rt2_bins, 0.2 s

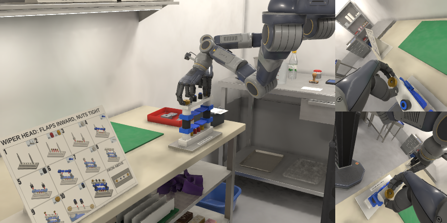R 521 -150 1088, 0 1 -100, -40 92 0, 32, tips 15 23 125, 24 70 125, 6 70 125, -10 41 66, -21 39 59. L 523 30 1088, 1 0 -100, -25 -97 -1, 32, tips 16 -23 124, 23 -71 126, 6 -70 125, -10 -40 66, -22 -39 59. Base. Camera -304 1421 1509, 53 -80 -28, -83 -55 0

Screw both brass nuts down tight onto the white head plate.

0 129 128 128 128 128 128 197 128 133 128 128 124 128 129 124 128 128 128 128 128 128 128 128 128 128 127 129 126 192 127 125 128 128 133 129 128 131 128 128 128 128 128 128 128 128 128 128
